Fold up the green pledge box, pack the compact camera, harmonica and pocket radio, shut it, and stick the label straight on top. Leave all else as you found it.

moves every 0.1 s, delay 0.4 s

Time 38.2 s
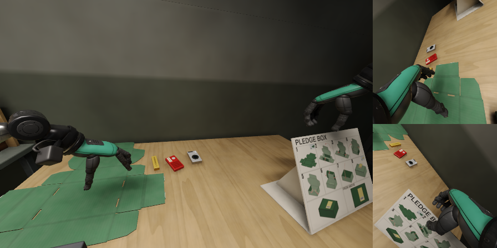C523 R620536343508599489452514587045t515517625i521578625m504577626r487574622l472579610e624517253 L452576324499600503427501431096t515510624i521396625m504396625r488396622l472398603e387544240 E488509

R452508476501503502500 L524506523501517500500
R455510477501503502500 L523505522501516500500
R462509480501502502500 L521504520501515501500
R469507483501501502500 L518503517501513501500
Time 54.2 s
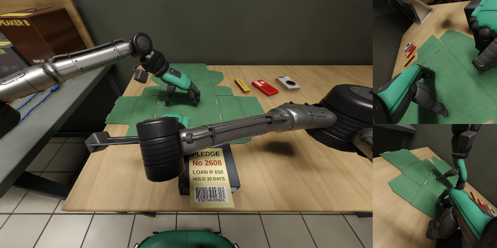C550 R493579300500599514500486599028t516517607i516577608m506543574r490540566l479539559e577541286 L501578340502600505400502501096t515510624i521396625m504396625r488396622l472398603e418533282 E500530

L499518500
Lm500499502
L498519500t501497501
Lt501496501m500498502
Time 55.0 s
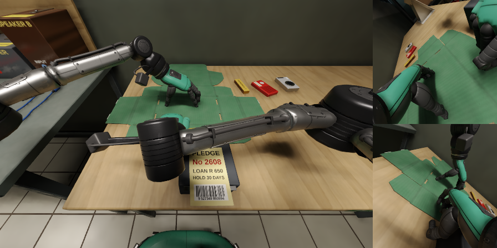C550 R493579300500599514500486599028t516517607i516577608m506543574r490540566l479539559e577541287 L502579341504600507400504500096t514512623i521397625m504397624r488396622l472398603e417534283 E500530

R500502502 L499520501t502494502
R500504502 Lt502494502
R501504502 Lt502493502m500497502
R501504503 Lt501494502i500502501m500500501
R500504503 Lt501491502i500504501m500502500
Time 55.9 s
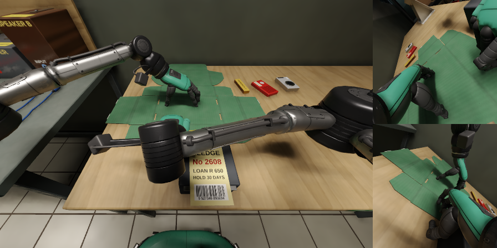C550 R494581300500599514500486599028t516517607i516577608m506543574r490540566l479539559e578542287 L502579341504600507400504500096t515512623i521398625m504397625r488396622l472398603e417535283 E500530

R500504502 Lt501493502
R500505502 Lt501494502i501500500
R500505503 Lt501492502i500501500
R500501502 Lt501491502m500501501
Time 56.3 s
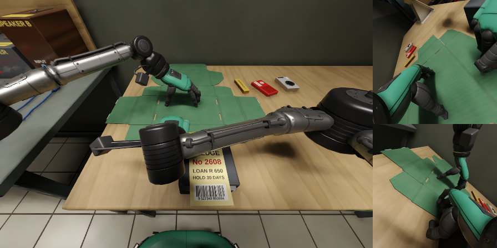C550 R493582300500599514500486599028t516517607i516577608m506543574r490540566l479539559e578543286 L502579341503600507400503500096t514512623i521398625m504397624r488396622l472398603e418534283 E500530

R501501503
L498520501t501490503
hold
hold
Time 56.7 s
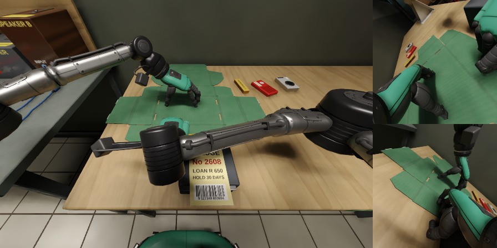C550 R493583300500599514500486599028t516517607i516577608m506543574r490540566l479539559e578543286 L502579341503600507400503500096t514513623i521400626m504398624r488396622l472398603e417535283 E500530

hold
R500501504 Lt501492503m500500502
R500502510500501499500 Lt501493502i501499500
R500502516 Lt501494502i501498500
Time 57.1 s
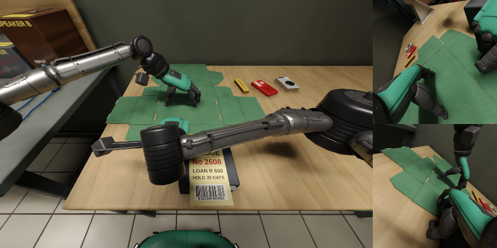C550 R493583300500599514500486599028t516516607i516577608m506543574r490540566l479539559e578543286 L502579341503600507400503500096t514512623i520400626m504398624r488396622l472398603e418534283 E500530

R500502517 Lt501495501m500499501
R501502514 L498521501
R500501510t500500499 Lt501496501
R500502509 Lt501493502m500500501
Rt499503499
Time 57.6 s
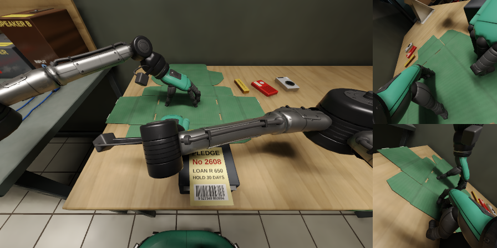C550 R493583303501599514501486599028t516516607i516577608m506543574r490540566l479539559e578543286 L502579341504600507400504500096t514512623i521399626m504397624r488396622l472398603e417535283 E500530

Lt502494502
Rt500504498 Lt502495502
R501503508t500505498 Li500499500
Lm500499502
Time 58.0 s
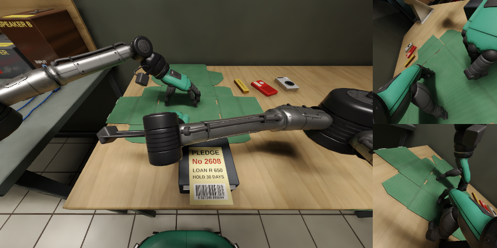C550 R493582306501599514501486599031t516514607i516577608m506543574r490540566l479539559e578543287 L502579342503600507400503500096t513513622i521399626m504397624r488396622l472398603e417535283 E500530

Rt499506498 Lt502494502m501500502
Rt499506497 Lt502493502i501501500
L498522500t502494502i501501500
R501502508t498506497 Lt503495502i501500500
hold
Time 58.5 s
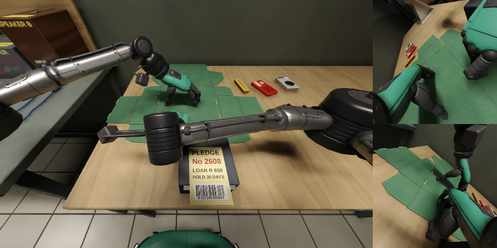C550 R493582306501599514501486599030t517514608i516577608m506543574r490540566l479539559e578543287 L502579342503600507400503500096t513513623i520398625m503397624r488396622l472398603e417535283 E500530

R501501508499500501500 Lt503496501
R501500509498500501500
R501497509497500501500
R501495510495501501500t497505496
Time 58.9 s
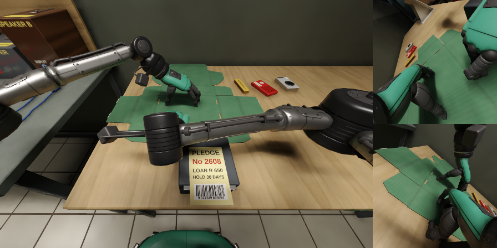C550 R493583306501599514501486599029t517516607i516577608m506543574r490540566l479539559e578543287 L502579342503600508400503500096t512512623i520397625m503396624r488396622l472398603e417535283 E500530

R501493510493501501500 Lt504496502m501500501
R501491511492500500500t497506496
R502490512491500500500 Li501500500
R502490513490500500500
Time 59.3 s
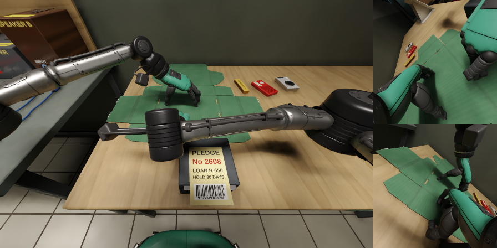C550 R493582306500599511500489599029t517516608i516577608m506543574r490540566l479539559e579543286 L502579342503600508400503500096t511513622i520397625m503396624r488396622l472398603e417535283 E500530

R502490514489501500500
R501490515489501500500t497505495
R501491515489500501500
R502492515490500501500 L499522500
